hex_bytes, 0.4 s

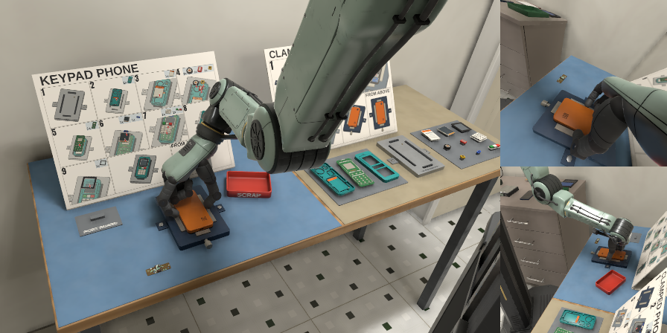R -86 656 700, 13 97 -22, -89 2 -46, 36, tips 21 18 136, 21 95 138, 8 52 82, -14 50 72. Camera 682, 4 60 80, 100 -7 0

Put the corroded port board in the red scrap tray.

8137FF7AE800800800A328057CA8527F682C8478007FE84380B7EE84B
